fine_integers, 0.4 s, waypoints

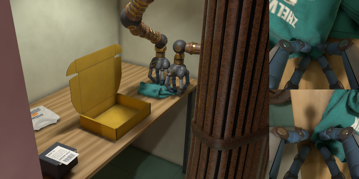R 482 -123 21, 1 1 -100, 96 -28 1, 46, tips 0 -31 179, 30 0 177, 0 35 180, -30 0 179. L 643 -98 19, 0 1 -100, 29 96 1, 30, tips 0 25 177, 23 0 177, 0 -25 178, -25 0 178. Base. Camera -875 864 829, 80 -41 -43, -46 -89 -1
48193,-12302,2142,25153,18798,205,4593,0,-3058,17869,2966,38,17700,11,3495,17960,-2988,-28,17883,64347,-9772,1931,-4587,-31056,-94,3013,0,2454,17738,2273,-8,17690,44,-2519,17752,-2515,-10,17778,0,0,0

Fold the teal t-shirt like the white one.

48228,-12273,2602,25119,18864,124,4209,0,-3003,17876,4088,-35,18123,11,3101,17864,-3002,-27,17871,64209,-9626,2410,-4591,-31056,-80,3203,0,2569,17813,2672,-4,17890,44,-2621,17852,-2617,-10,17879,2,-8,-2
